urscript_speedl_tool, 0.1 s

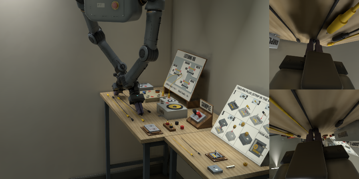R 39 741 2063, 27 71 -65, 92 0 38, 10. L -140 741 2496, -28 71 65, -92 0 -39, 11. Base. Camera 1580, 0 27 96, 100 0 0

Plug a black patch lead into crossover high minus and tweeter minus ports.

speedl(in_tool([0.000, 0.000, 0.000, 0.00, 0.00, 0.00]), a=5) # right
rq_move(254) # right
speedl(in_tool([0.000, 0.000, 0.000, 0.00, 0.00, 0.00]), a=5) # left
rq_move(255) # left
set_base([0.000, 0.000, 0.00])
